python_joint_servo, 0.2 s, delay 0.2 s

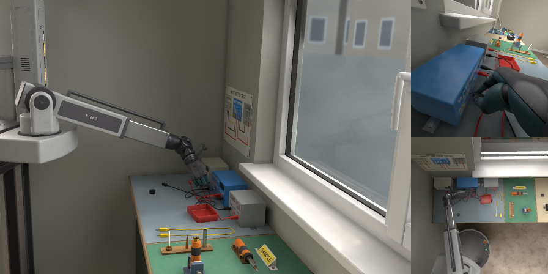R joints -34 69 183 -50 -65 138, 700 275 37, 47 13 -87, 29 -96 1, 0, tips 17 45 121, 15 64 122, 7 33 72, -8 29 65, -18 31 57. Torso joints 690. Base. Camera 857 -1565 678, -10 97 -22, 99 11 4
arm.servo_j([-0.600, 1.209, 0.183, -0.877, -1.139, 2.412])
arm.gripper.move(0.000)
arm.move_thumb(0.017, 0.045, 0.121)
arm.move_index(0.015, 0.064, 0.122)
arm.move_middle(0.007, 0.033, 0.072)
arm.move_ring(-0.008, 0.029, 0.065)
arm.move_little(-0.018, 0.031, 0.057)
torso.move(0.690)
base.move(0.000, 0.000, 0.000)

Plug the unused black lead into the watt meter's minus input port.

arm.servo_j([-0.616, 1.224, 0.214, -0.851, -1.277, 2.525])
arm.move_thumb(0.026, 0.086, 0.087)
arm.move_index(0.028, 0.012, 0.090)
arm.move_middle(0.007, 0.032, 0.071)
arm.move_ring(-0.008, 0.029, 0.063)
arm.move_little(-0.017, 0.031, 0.057)
